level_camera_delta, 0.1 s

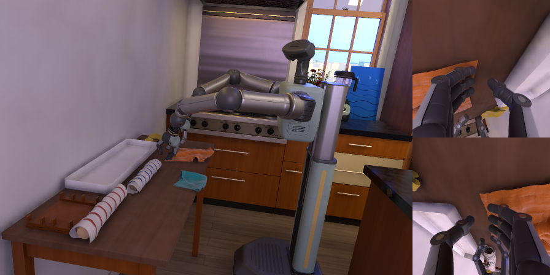R -143 492 1637, -34 90 -28, 93 28 -23, 24, tips 0 -22 145, 23 20 147, 0 20 147, -23 20 147. L -173 515 1485, -27 89 37, -95 -30 3, 23, tips 0 21 145, 23 -19 146, 0 -19 146, -23 -19 146. Base. Camera 545, 2 27 96, 100 -8 0

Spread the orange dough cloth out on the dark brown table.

R489515500500500500501t500499500i500499500m500501500r500500500 L500502500500500500501t500501499i500496501m500499500r500500500 B500500500
